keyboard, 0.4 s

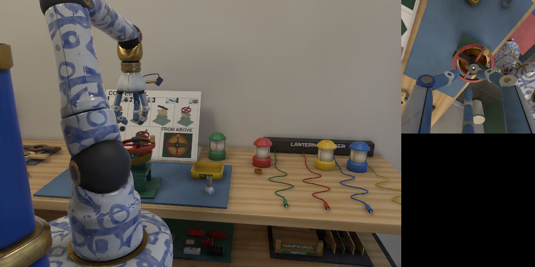R -211 261 1054, 0 100 0, -5 0 -100, 38, tips 0 -27 146, 23 13 146, -23 13 146. Base. Camera 503, 0 28 96, 100 0 0

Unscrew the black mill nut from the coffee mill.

> d2 f10 s3
